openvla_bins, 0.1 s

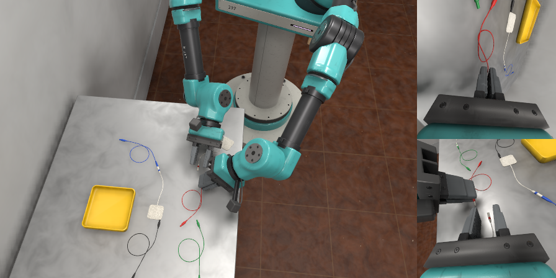R -25 65 1044, -23 97 -3, -96 -23 15, 27. L -10 116 1002, -75 37 54, -65 -57 -51, 4. Camera 940, 0 -54 -84

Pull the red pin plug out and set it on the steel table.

125 119 125 129 128 128 75 128 129 129 119 132 128 1
